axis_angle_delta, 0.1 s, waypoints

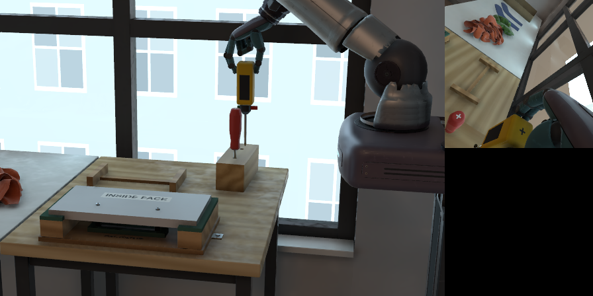R 405 -426 282, -1 0 -100, 100 -7 -1, 36, tips 14 19 124, 23 69 126, 6 70 126, -10 43 56, -22 42 51. Base. Camera 156 1413 596, 16 -95 -27, -99 -17 2

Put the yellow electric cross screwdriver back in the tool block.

position: 0.1 0.0 0.1; rotation: -0.39 -0.12 0.91 0.3; gripper: 2.1; thumb: 0.2 3.6 -1.2; index: -0.1 -1.7 -0.5; middle: -0.1 -2.0 -0.8; ring: 0.0 -0.1 0.1; little: 0.0 0.0 0.0
base: 0.0 0.0 0.0
